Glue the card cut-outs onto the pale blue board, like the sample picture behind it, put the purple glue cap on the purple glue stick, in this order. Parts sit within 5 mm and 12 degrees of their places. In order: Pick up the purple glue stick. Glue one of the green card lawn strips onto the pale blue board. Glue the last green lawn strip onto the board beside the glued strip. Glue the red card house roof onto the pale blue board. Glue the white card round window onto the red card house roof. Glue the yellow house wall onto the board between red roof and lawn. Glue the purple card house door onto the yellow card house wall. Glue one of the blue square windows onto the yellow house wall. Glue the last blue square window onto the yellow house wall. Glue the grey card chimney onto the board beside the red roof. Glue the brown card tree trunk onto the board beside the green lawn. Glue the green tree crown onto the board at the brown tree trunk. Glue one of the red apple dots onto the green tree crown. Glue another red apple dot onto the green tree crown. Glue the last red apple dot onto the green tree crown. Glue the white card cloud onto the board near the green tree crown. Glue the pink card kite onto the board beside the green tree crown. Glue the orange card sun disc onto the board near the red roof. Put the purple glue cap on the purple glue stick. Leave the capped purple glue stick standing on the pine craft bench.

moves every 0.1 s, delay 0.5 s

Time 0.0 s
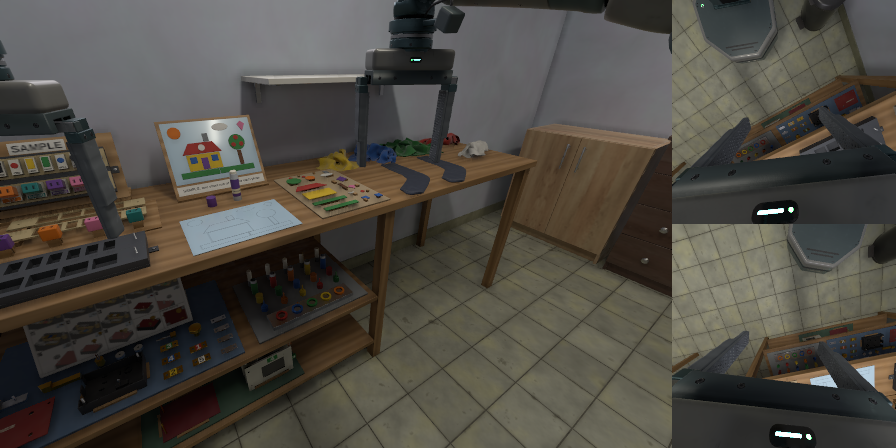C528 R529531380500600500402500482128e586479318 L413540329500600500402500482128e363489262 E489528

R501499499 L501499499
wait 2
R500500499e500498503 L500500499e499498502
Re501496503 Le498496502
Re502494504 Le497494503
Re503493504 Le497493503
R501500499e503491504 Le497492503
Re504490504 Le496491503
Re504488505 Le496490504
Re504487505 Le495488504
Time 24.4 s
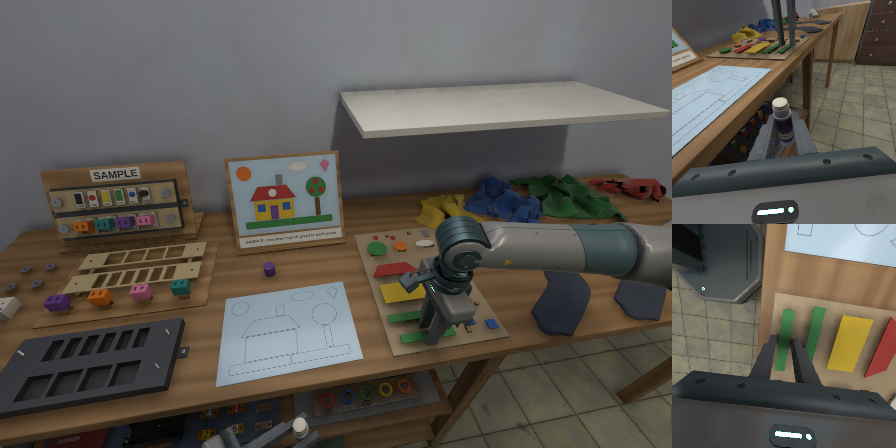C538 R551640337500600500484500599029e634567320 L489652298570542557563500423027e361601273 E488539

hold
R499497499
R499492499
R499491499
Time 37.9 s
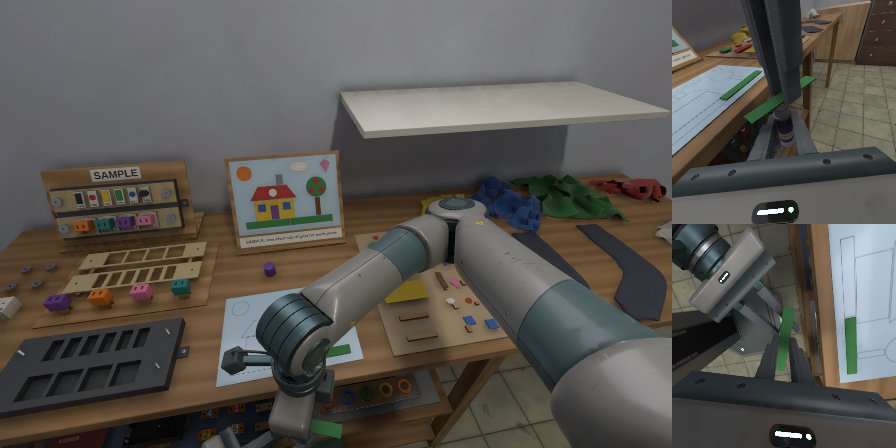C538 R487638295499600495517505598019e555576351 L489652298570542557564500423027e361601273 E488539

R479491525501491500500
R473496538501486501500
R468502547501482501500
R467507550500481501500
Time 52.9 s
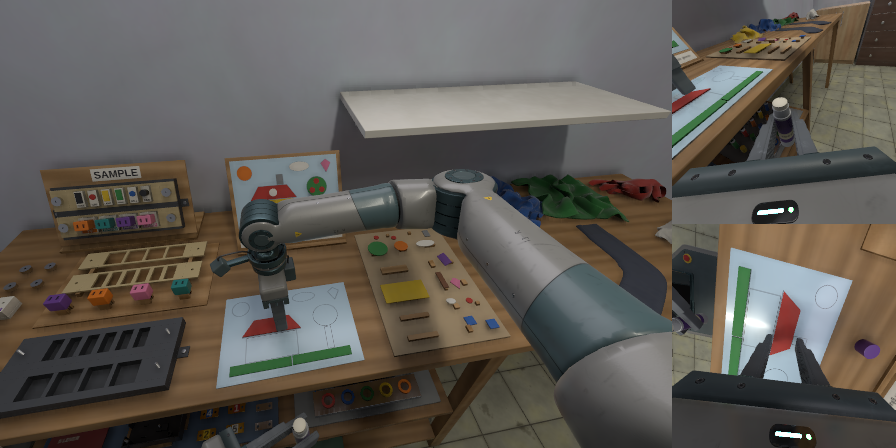C538 R472638347499600499470501595043e555564353 L489651298570542557563500423027e362601273 E488539

R555497508497477501500
R555497508496477500500
R555497508497476500500
R554497507497476500500
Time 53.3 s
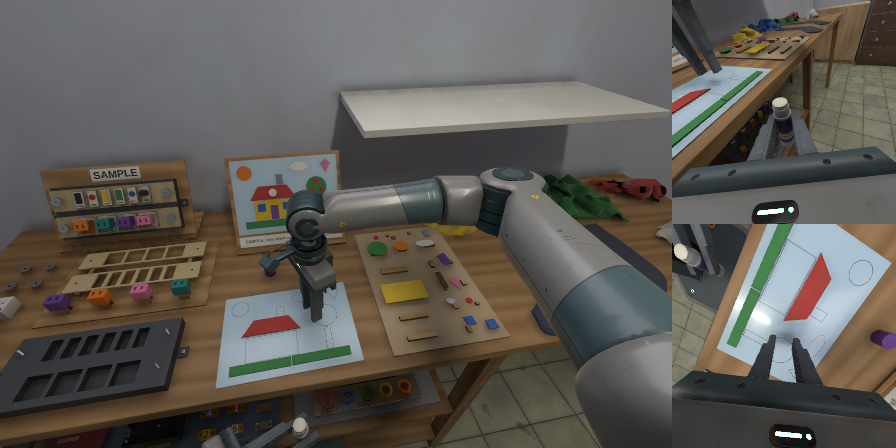C538 R490637350499600494446504584030e573562352 L489651298570542557563500423027e361601272 E488539

R555497508497477501500e540493484
R555497508496477501500e539492483
R555498508496477501500
R555498508497476500500
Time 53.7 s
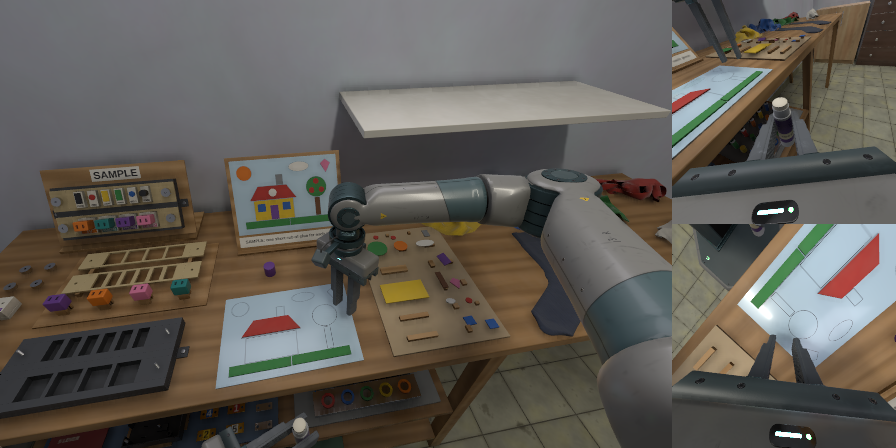C538 R508636353500600490425506566030e590561348 L489651298570542557563500423027e361601272 E488539

R554498508496477500500
R553498507495477501500
R551499506492479501500
R549499505489480501500
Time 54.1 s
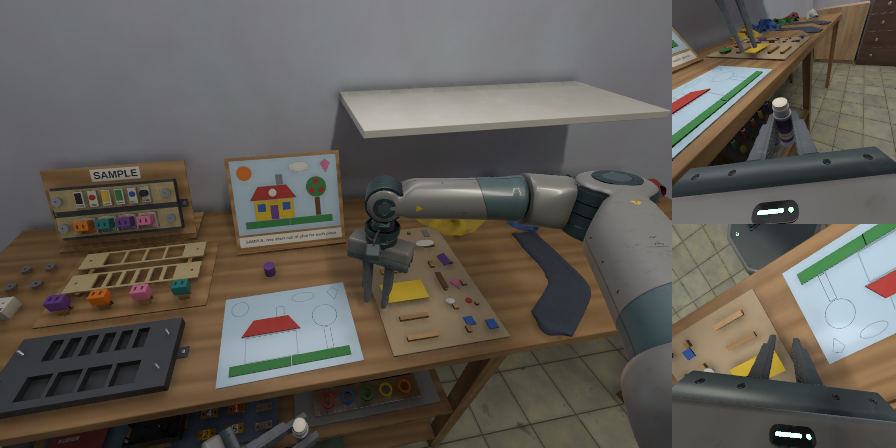C538 R527636356501599487410507542030e605559343 L489651298570542557563500423027e361601273 E488539

R547499504487481501500
R546499504486481501500
R546499503486481501500e504499497
R543499503487483501500e503498498
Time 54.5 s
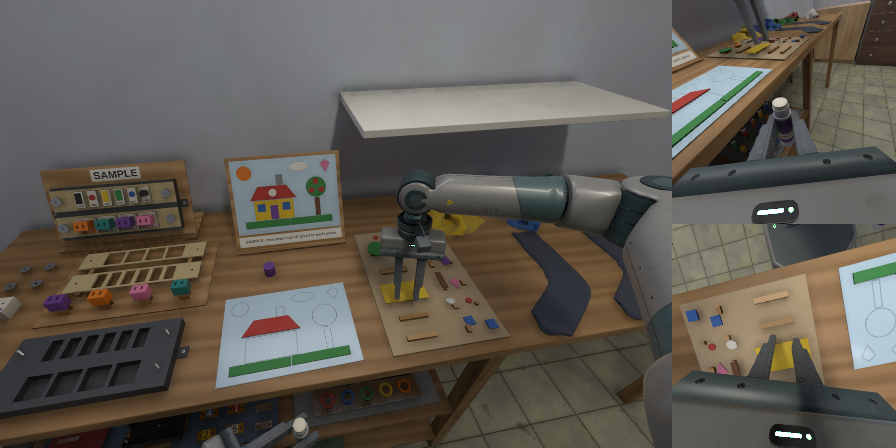C538 R545635359504598482402507516030e617557336 L489651298570542557563500423027e361601273 E488539

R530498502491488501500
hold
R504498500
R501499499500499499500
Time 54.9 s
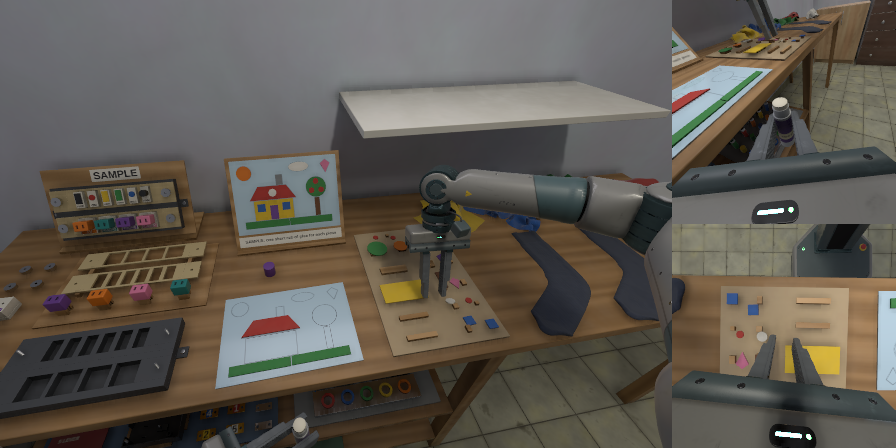C538 R561635360508595469400506493030e623557332 L489651298570542557563500423027e361601273 E488539

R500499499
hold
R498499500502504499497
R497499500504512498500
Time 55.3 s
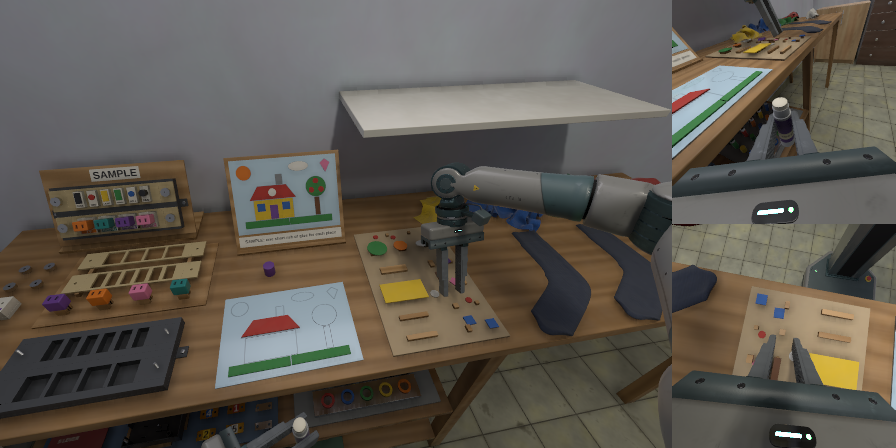C538 R571635361511591461402503479030e624556331 L489651298570542557563500423027e361600273 E488539

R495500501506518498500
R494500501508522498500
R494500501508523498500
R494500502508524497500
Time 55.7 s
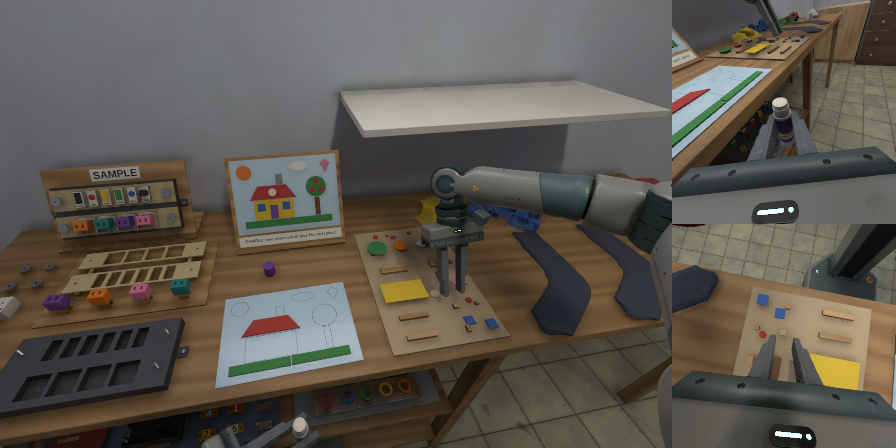C538 R571635361512591461402503479030e624556331 L489651298570542557563500423027e361600273 E488539

R494500502508523497500
R495500502508523497500
R495500502508523498500
R495500501508523498500
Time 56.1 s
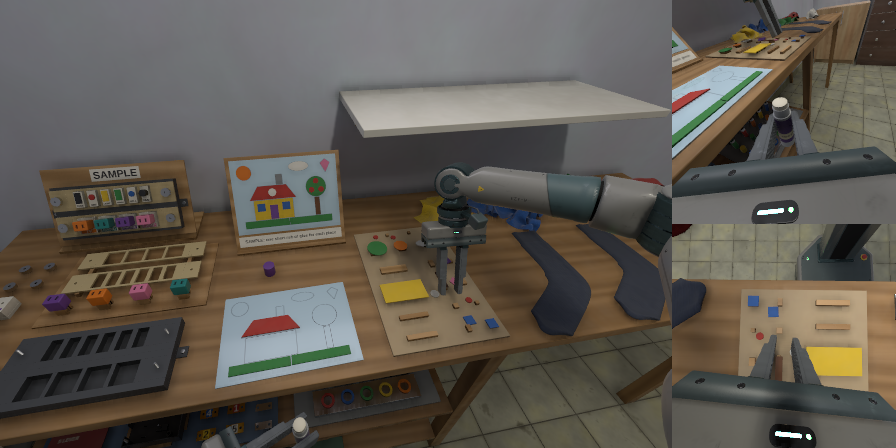C538 R569635362507594465400507499027e626556329 L489651298570542557563500423027e361600273 E488539

R495500502508523498500
R495500502508523498500e507495494
R495499502508523497500e506495495
R495499502508523497500
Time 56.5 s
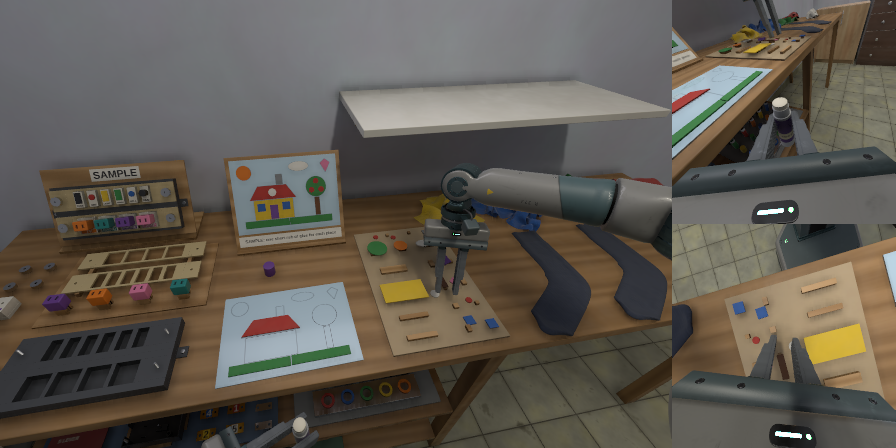C538 R568636363502596473404509527027e630556326 L489651298570542557563500423027e361600273 E488539

R495499503508523497500
R496500502508523498500
R496500502508523498500
R496499502508523498500
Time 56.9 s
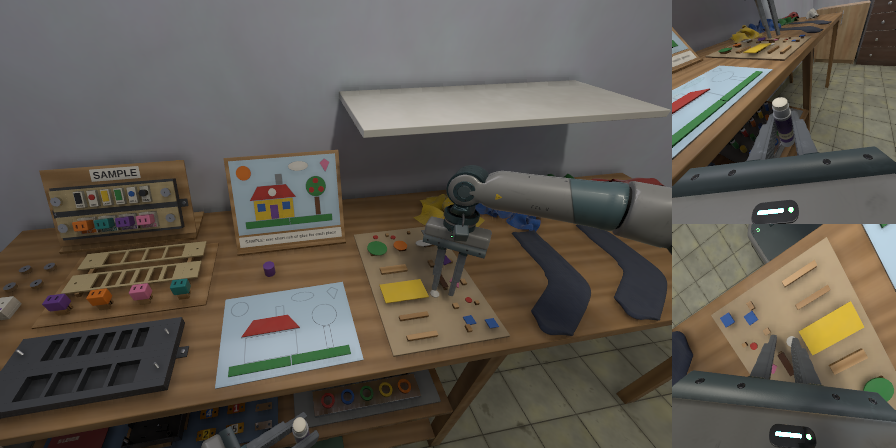C538 R566636364498598483416508553027e632556324 L489651298570542557563500423027e361600273 E488539

R497499502507519498500
hold
R499499500502505499500
hold
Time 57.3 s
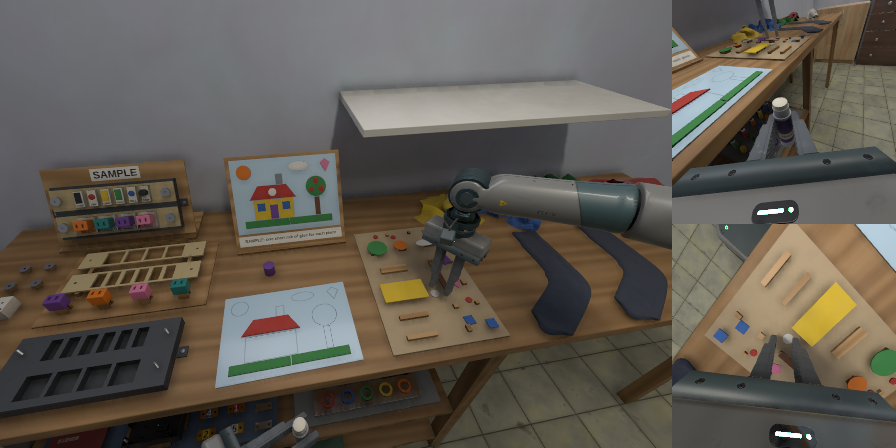C538 R565636365498600492433505574027e634555322 L489651298570542557563500423027e361600273 E488539

hold
hold
hold
hold
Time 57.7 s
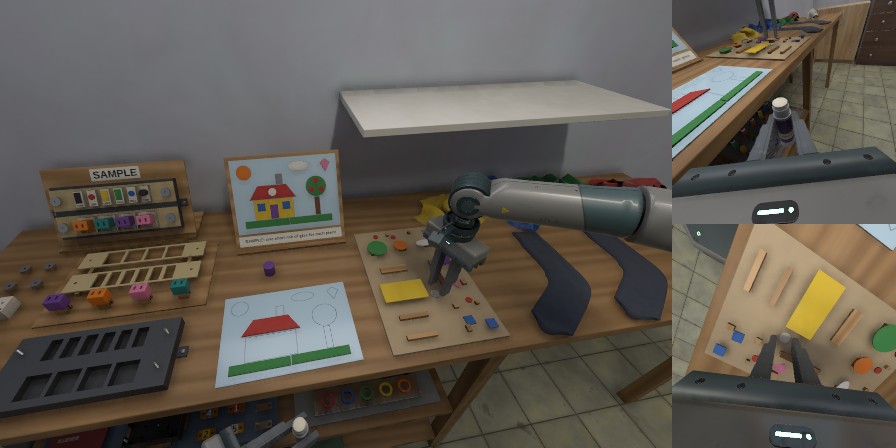C538 R564636366500600500449500586027e635555321 L489651298570542557563500423027e361600273 E488539

R499498499
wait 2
R498509499
R498517499
R498519498
R499513499
R500506499
hold
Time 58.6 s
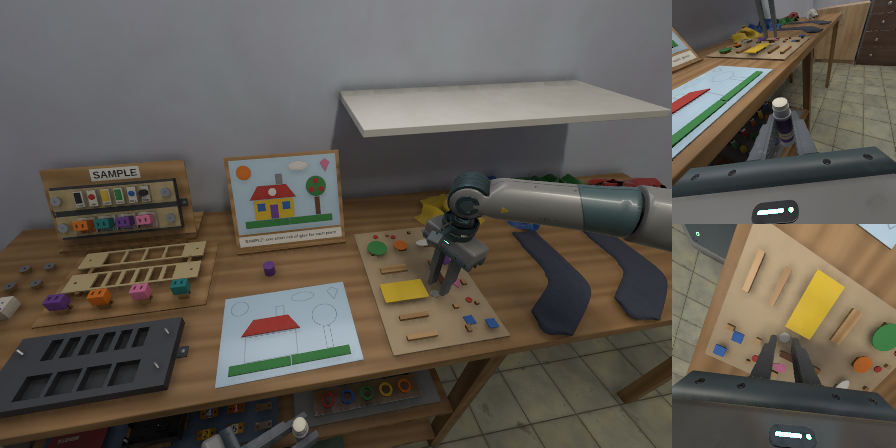C538 R564636366500600500450500587027e635555321 L489651298570542557563500423027e361600273 E488539

hold
hold
R499499499500500500492
hold
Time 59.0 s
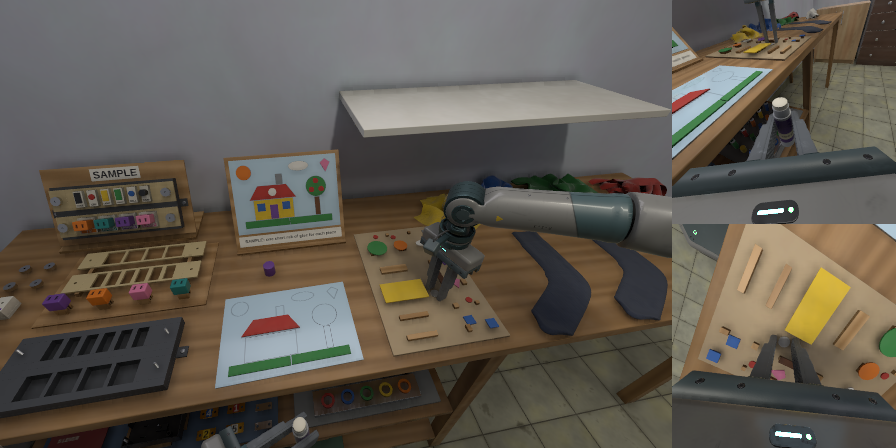C538 R563641366500600500450500587027e634557322 L489651298570542557563500423027e361600273 E488539

R499499499500500500492
R500499499
R500493499
R499483498
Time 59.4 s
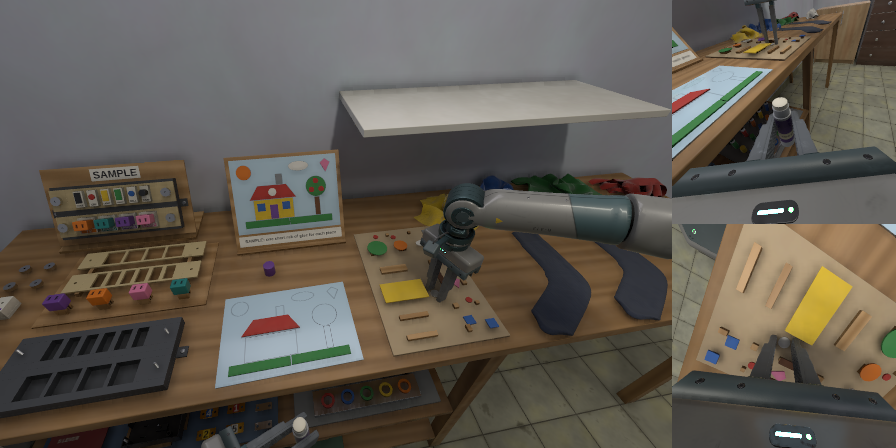C538 R563642366500600500450500587027e634558322 L489651298570542557563500423027e361600273 E488539

R490478490
R476481476
R462488462e485498514
R454493455500499500500e479499519
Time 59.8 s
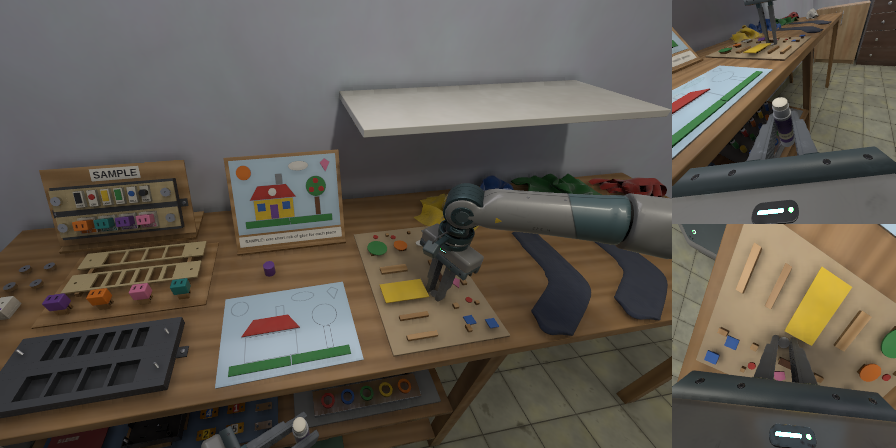C538 R563642366500600500450500587021e634558322 L489651298570542557563500423027e361600273 E488539

R451496452
R451497452
R451498452500499501500
R451498452
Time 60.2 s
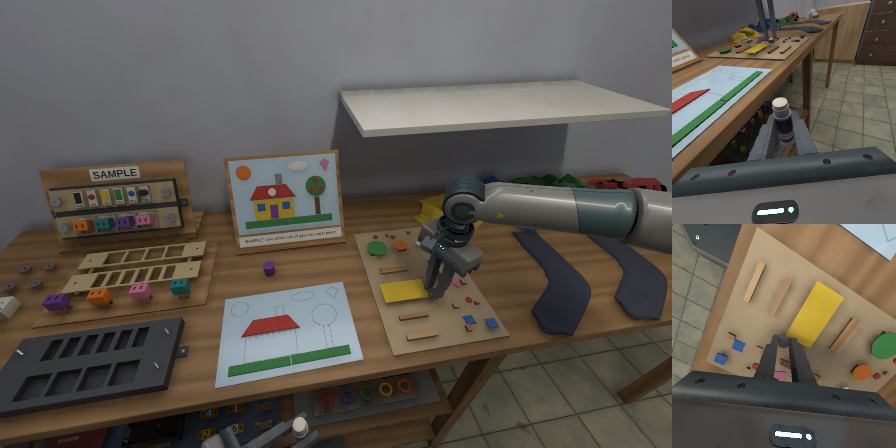C538 R558636362500600500450500587021e634556322 L489651298570542557563500423027e361600273 E488539

R450498452501499501500
R450498452501499501500e449510530
R450499453501499501500e443510530
R451500452501499501500e436512528
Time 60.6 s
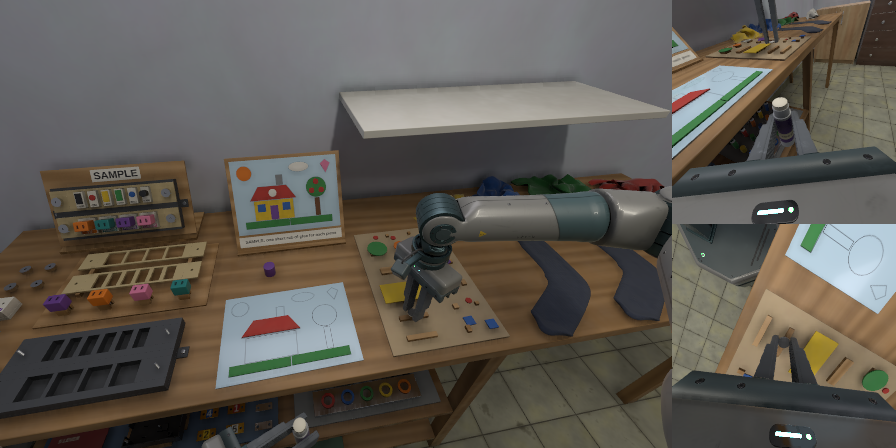C538 R542636346500600500449500586021e626557329 L489652298570542557563500423027e361601273 E488539

R451500452501499501500e432514526
R451500452501499501500e426516522
R451500452501498502500e424514518
R451499453e419515512
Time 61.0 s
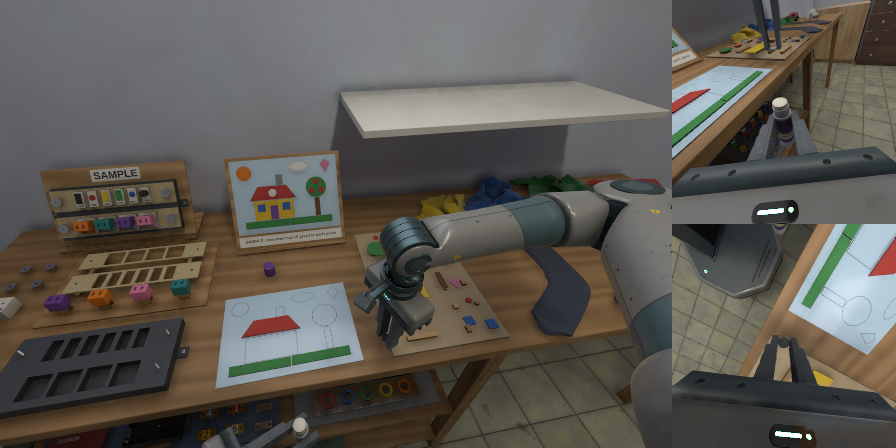C538 R525635330499600502448498586021e612561339 L489652298570542557563500423027e361601273 E488539

R452499453e417515506
R453499454501499501500e417515501
R460503461e430514497
R473508472
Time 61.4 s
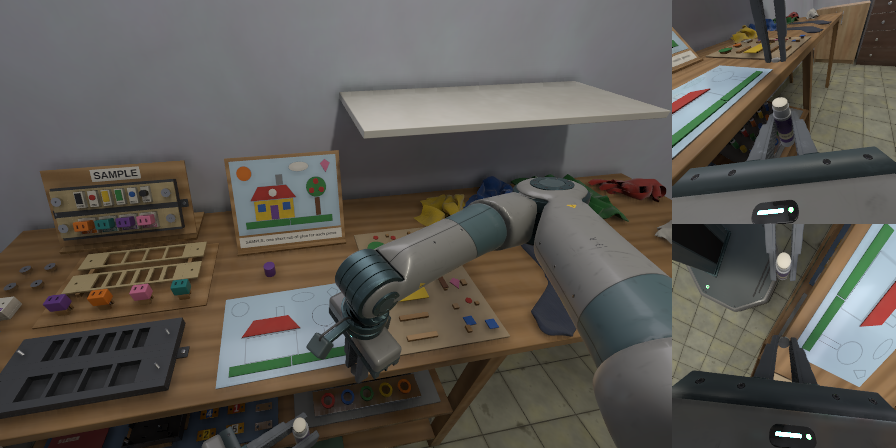C538 R508635315498600503447496585021e589565349 L489652298570542557563500423027e361601273 E488539

R486509485
R495506494500500501500
hold
hold
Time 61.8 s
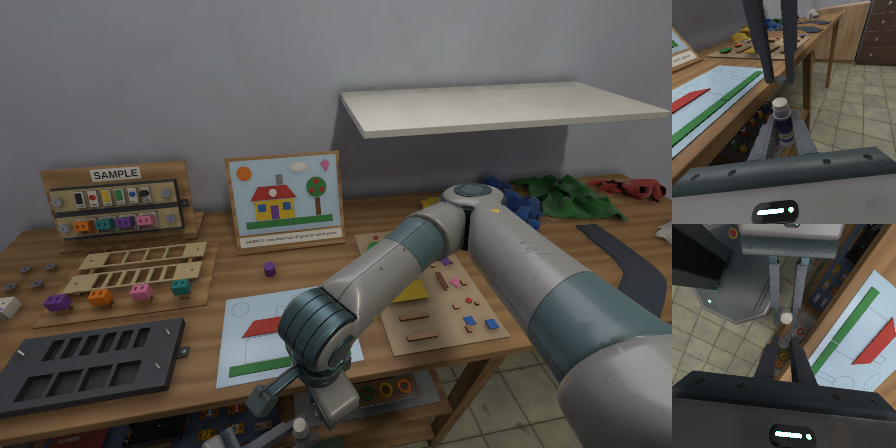C538 R492636299498600504446495584021e560570352 L489652298570542557563500423027e361601273 E488539

hold
R499500502499500499500
R497500505497500499500
R496499508496500498500
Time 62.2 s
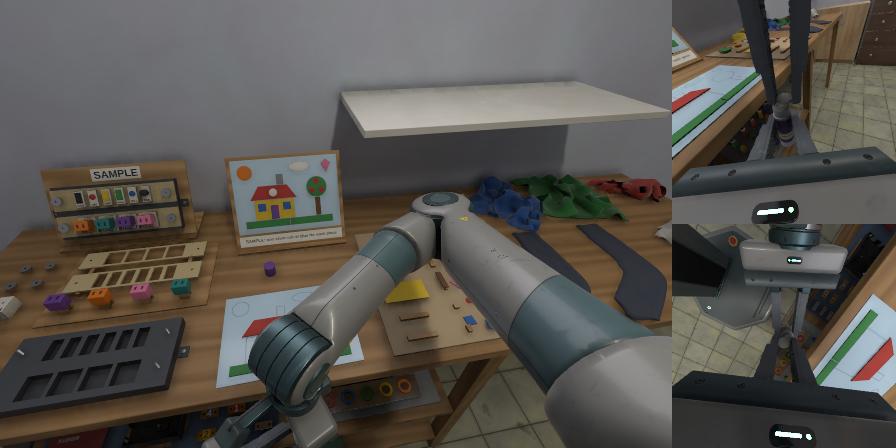C538 R487638294497600505446494584021e548573351 L489651298570542557563500423027e361601273 E488539

R495498509496500498500
R495494512
R493490516
R488490528
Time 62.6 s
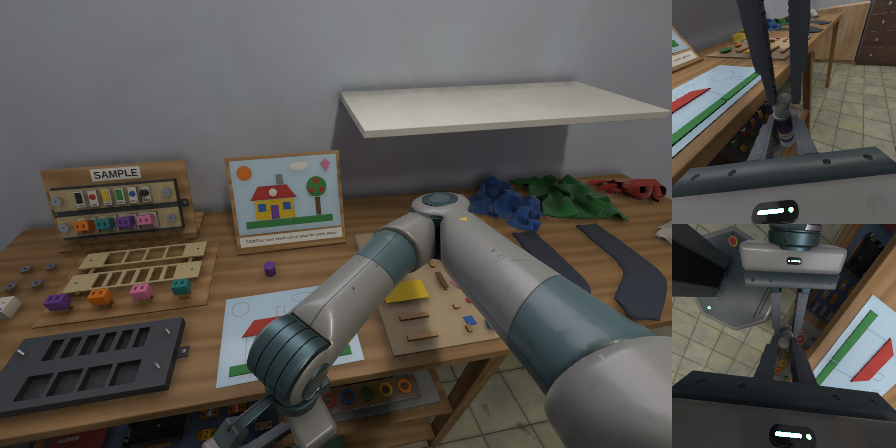C538 R486638294497600504446495584021e547574351 L489652298570542558564500423027e361601273 E488539

R482494541500499500500
R479499552
R477501556
R477503557
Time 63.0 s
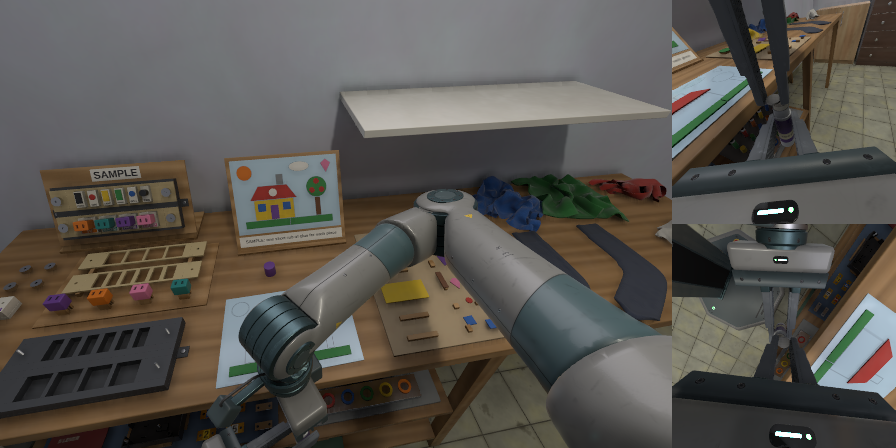C538 R484637298500600500446500584021e549572351 L489651298570542557563500423027e361600273 E488539

R476505556501499501500
R476507556
R476508555
R478509552501499500500
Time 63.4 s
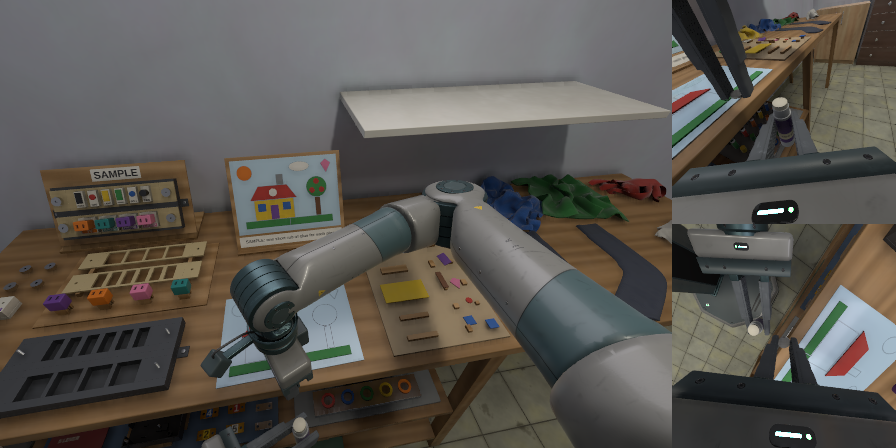C538 R478635312500600499445501584021e552568352 L489651298570542557563500423027e361600273 E488539

R481508545
R488505530
R495502515501499501500
hold
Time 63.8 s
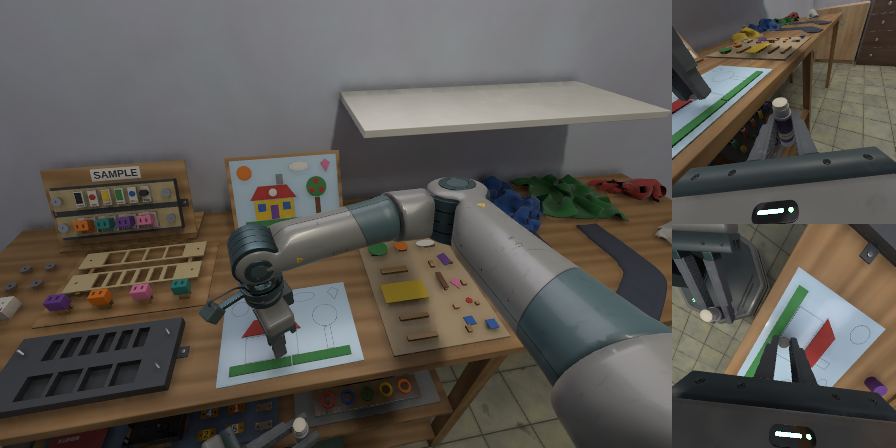C538 R470637331500600499444501583021e552567353 L489651298570542558563500423027e361601273 E488539

hold
hold
hold
hold
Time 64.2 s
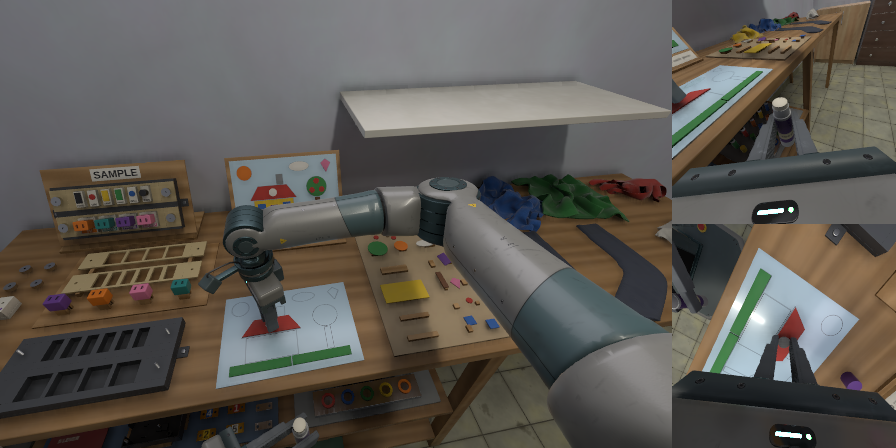C538 R464640345500600499444501583021e548567352 L489651298570542557563500423027e362601272 E488539

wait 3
R502502498
R502505497
R502507497
R502506498
hold
hold
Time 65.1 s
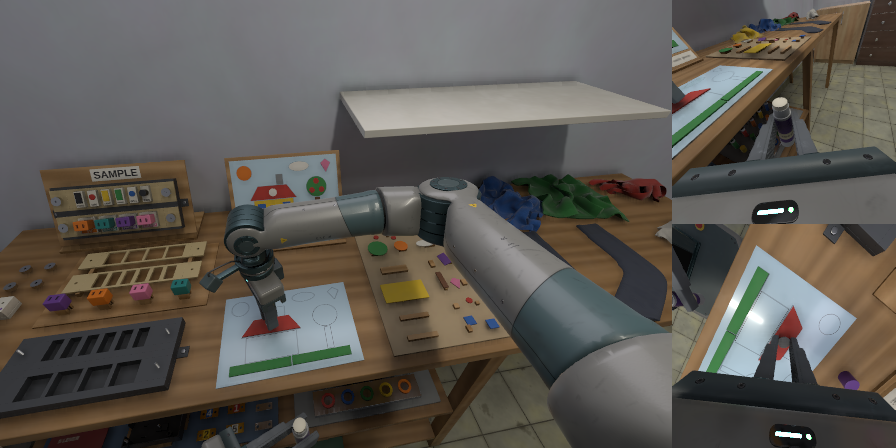C538 R464640346500600500443500582021e549567352 L489651298570542557563500423027e361601273 E488539

hold
R501499499500500500510
R501499499500500500506
hold
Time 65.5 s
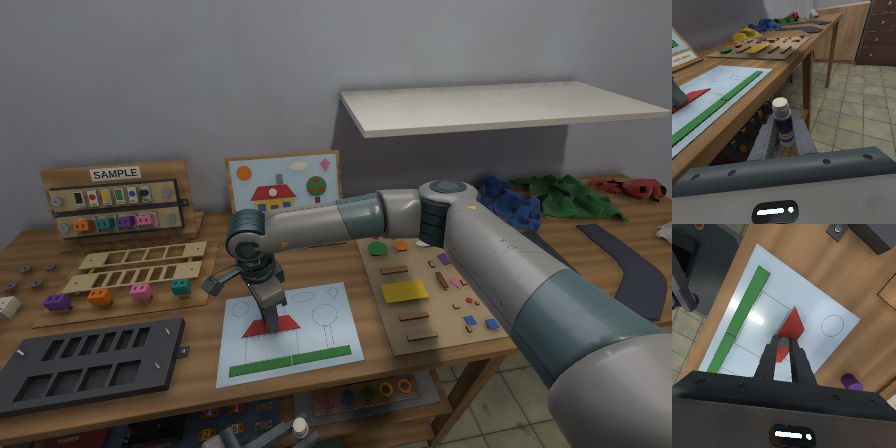C538 R464642345500600500443500582021e549568352 L489651298570542557563500423027e361601273 E488539

hold
R501498500
R503489500
R508480501500497500500
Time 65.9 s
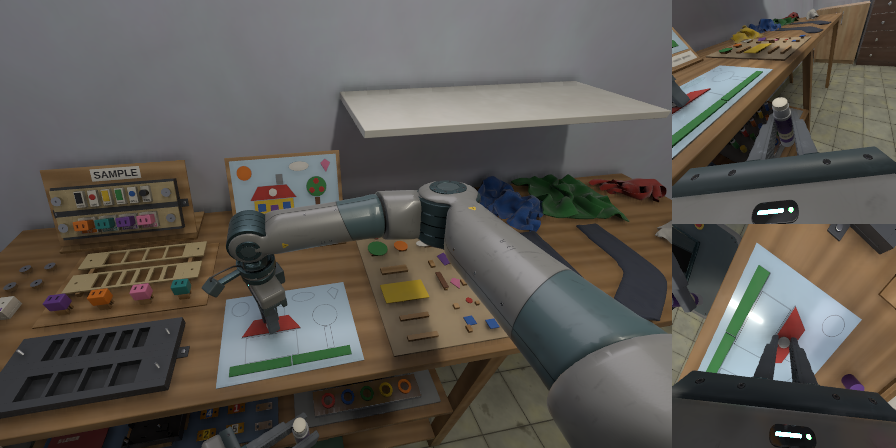C538 R464642345500600500443500582031e549568352 L489651298570542557563500423027e361601273 E488539

R524480506500491500500
R541487510500483500500
R554493515500479500500
R559496515500477500540
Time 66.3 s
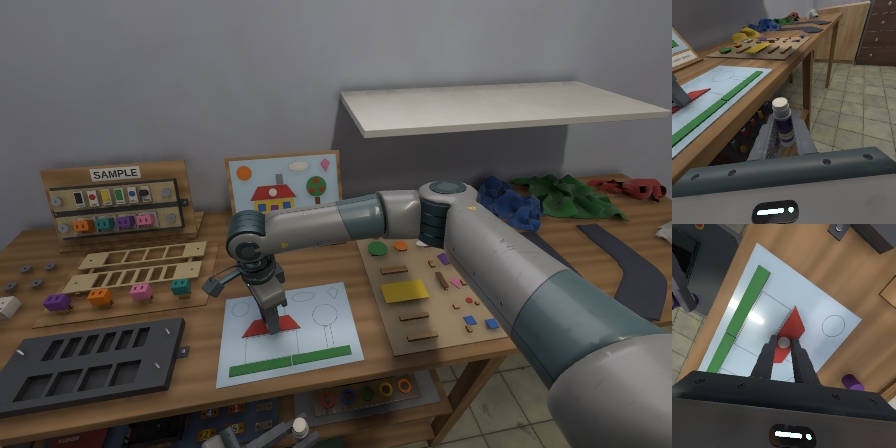C538 R464642345500600500443500582027e549568352 L489651298570542557563500423027e361601273 E488539

R560497515500476500540
R560497515500476500540e558490494
R560497515500476500540e558490491
R560497516500476499540e555490489
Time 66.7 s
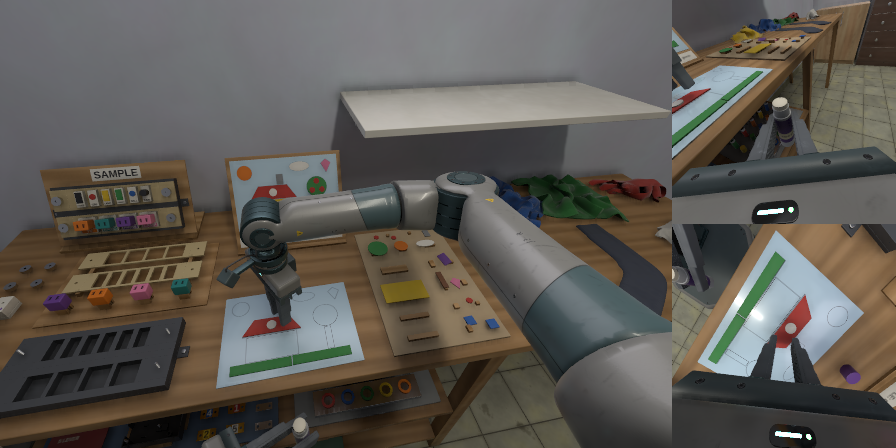C538 R473637348500600500434500575027e555565353 L489651298570542557563500423027e362601273 E488539

R560498516500476499524e555492486
R559499516500476499500e553493484
R559499515500476500500e550492482
R559499515500476500500e551494479
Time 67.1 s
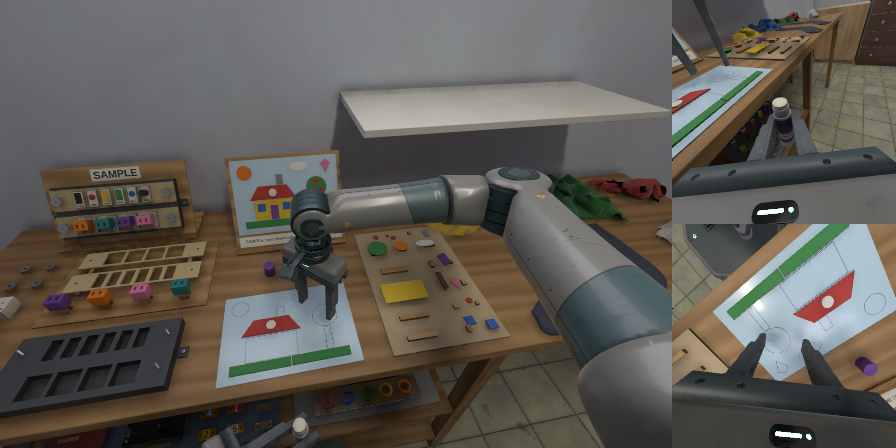C538 R493636353499600500415499553081e575562352 L489651298570542557563500423027e361601273 E488539

R559499515500476500500e547493478
R559500515500476499500
R556501515500477499500
R551502513500480499500
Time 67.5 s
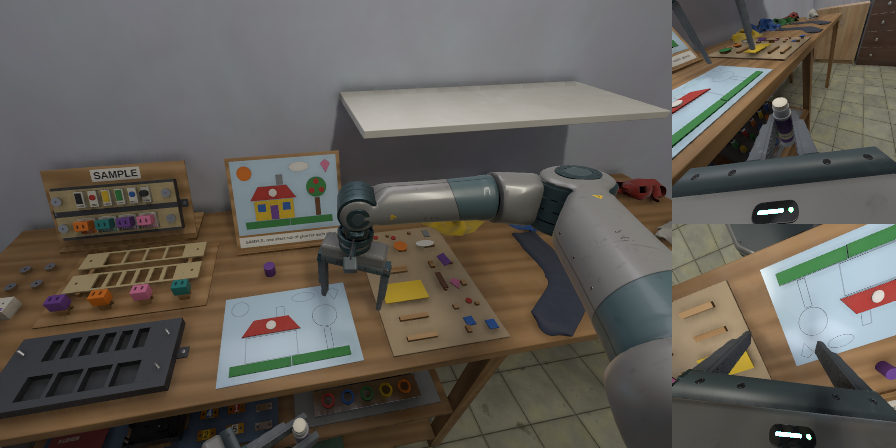C538 R513636358500600500404500527119e594559347 L489652298570542557563500423027e361601272 E488539

R535501509500486500500
hold
hold
R500499499
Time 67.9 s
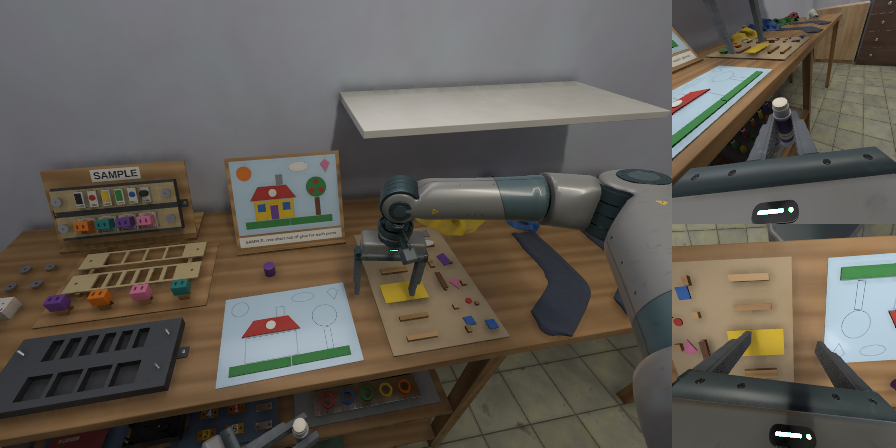C538 R533636364500600500400500499119e611557340 L489652298570542557563500423027e361601272 E488539

hold
hold
hold
hold
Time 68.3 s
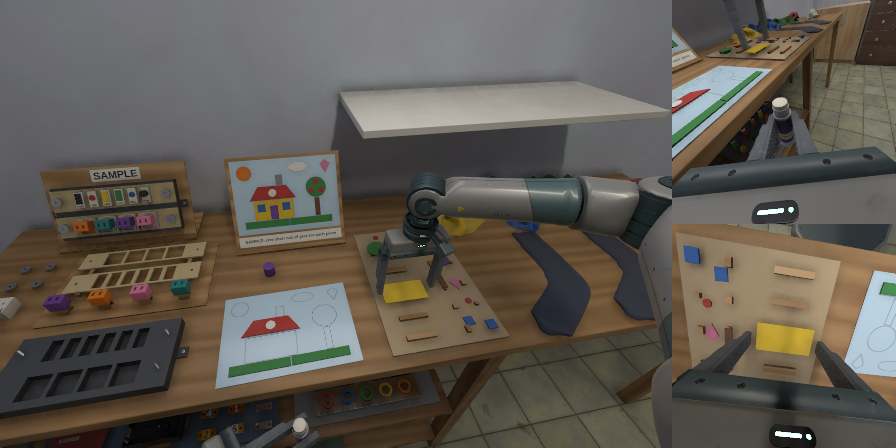C538 R544637367499600499401499484119e621556333 L489652298570542557563500423027e361601273 E488539

R499499499
hold
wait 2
R499505499
R499510499
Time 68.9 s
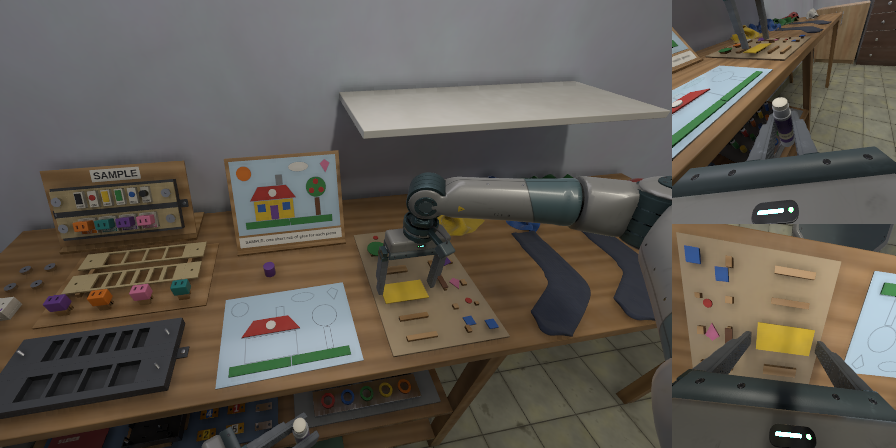C538 R544637367500600500401500484119e621556333 L489652298570542557563500423027e361601273 E488539

R499512499
R500509500
hold
hold
hold
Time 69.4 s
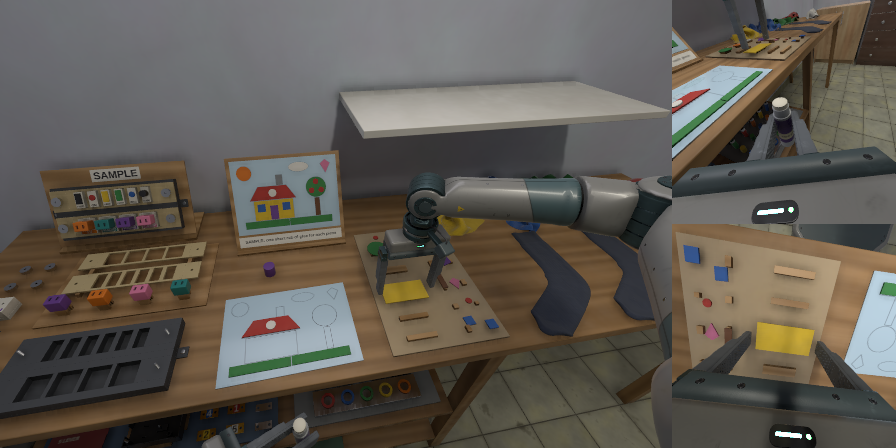C538 R544637367500600500401500484119e621556334 L489652298570542557563500423027e361601273 E488539

R500499499500500500492
hold
hold
R500499499500500500492
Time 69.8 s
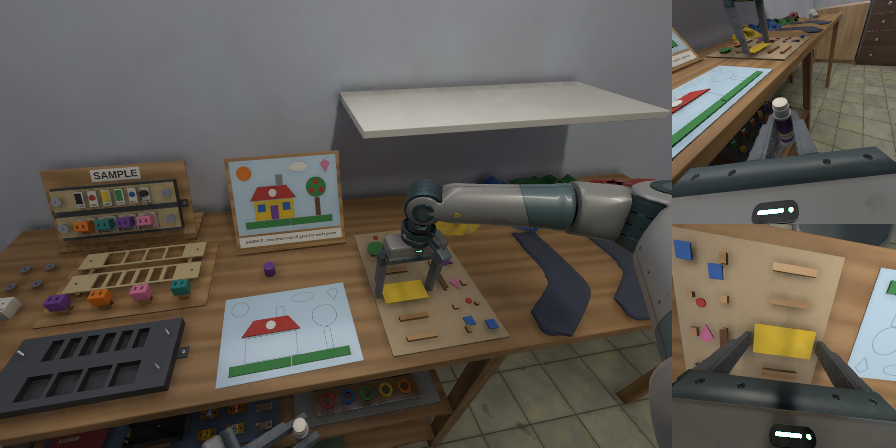C538 R543641367500600500401500484119e620558334 L489652298570542557563500423027e361601272 E488539

hold
hold
R500497499
R499489498501500500492
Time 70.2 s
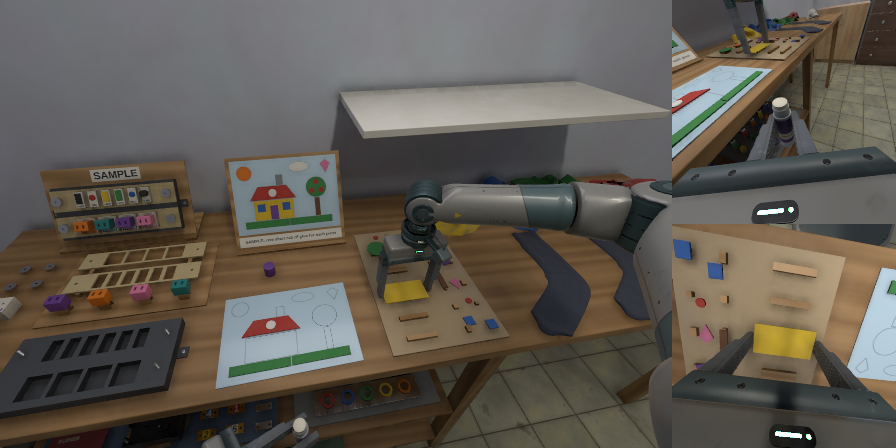C538 R543641367500600499401500484111e620558334 L489652298570542557563500423027e361601273 E488539

R497480495501501500500
R487480480500505500500
R475486465500509499500
R466493452500512499500
R462497447500513500500e476503515
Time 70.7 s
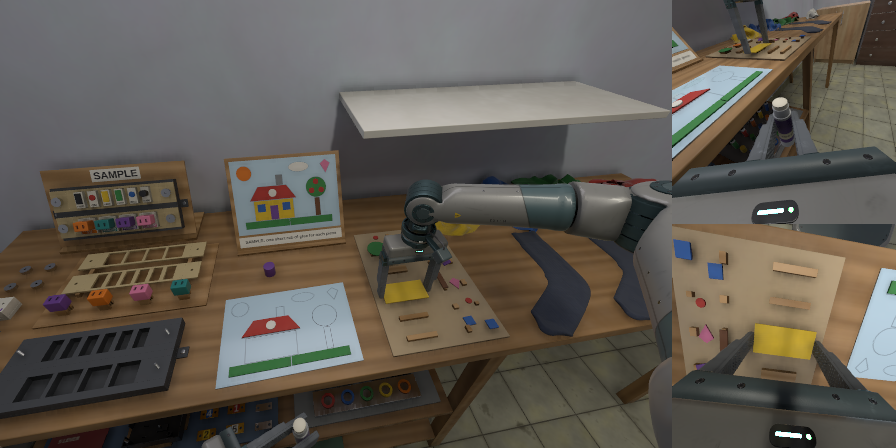C538 R543640367500600499401500484109e620558334 L489652298570542557563500423027e361601272 E488539

R461499445499513501500
R461499445499513501500
R461500445499514501500
R461500445500515501500
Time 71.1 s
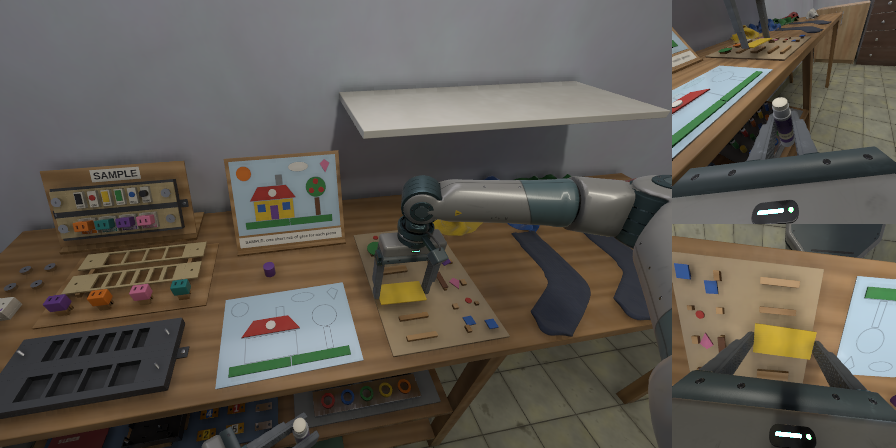C538 R538635360500600500400500490109e620556334 L489652298570542557563500423027e361601273 E488539

R460501445500515502500
R461500445500515502500
R460500445500515503500e445515517
R461500445500515503500
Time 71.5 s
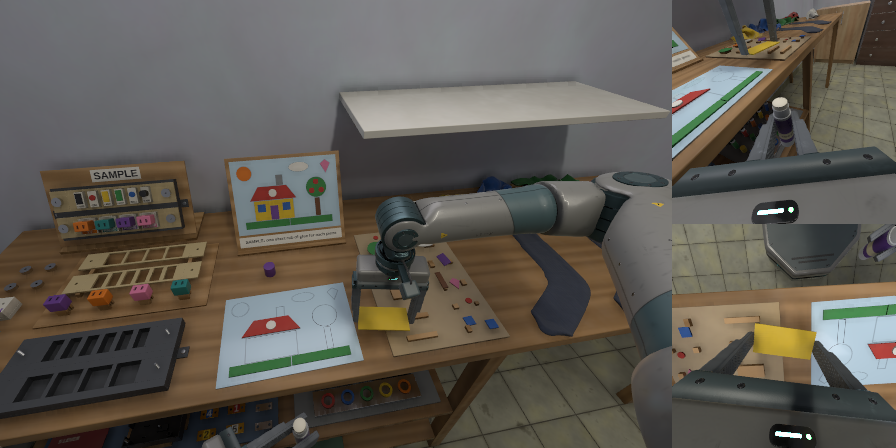C538 R525635342500600500400500506109e611558340 L489652298570542557563500423027e361601273 E488539

R461501446500514502500
R461500446500514502500
R462500447500514502500
R464501450500513502500
